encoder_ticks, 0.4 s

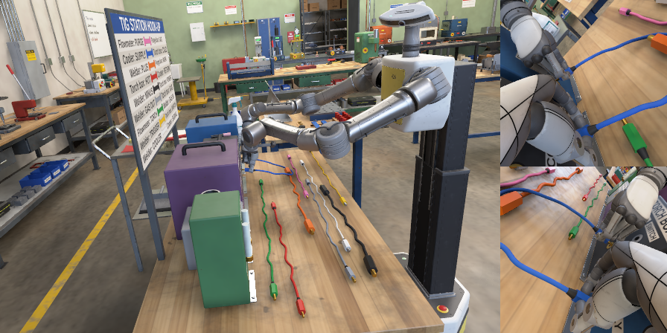R joints 50 42 -39 79 86 -68 -58, 735 -210 61, 20 0 -98, 7 100 1, 1, tips 18 39 122, 19 64 123, 7 48 68, -11 46 60. L joints 64 24 -58 74 79 -57 -39, 732 -40 65, 19 0 -98, -4 100 -1, 3, tips 17 -37 122, 19 -63 123, 7 -49 68, -11 -47 60. Torso joints 797. Base. Camera 748 1433 650, -1 -93 -36, -99 5 -9
2620,2524,1602,2952,3026,1275,1384,1,18,39,122,19,64,123,7,48,68,-11,46,60,2779,2316,1392,2888,2944,1403,1606,3,17,-37,122,19,-63,123,7,-49,68,-11,-47,60,797,0,0,2048

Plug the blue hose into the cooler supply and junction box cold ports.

2622,2524,1602,2950,3026,1276,1383,0,23,55,115,21,49,115,7,48,68,-11,46,60,2780,2316,1394,2883,2943,1404,1605,0,25,-56,114,23,-42,111,7,-48,68,-11,-46,60,798,0,0,2048
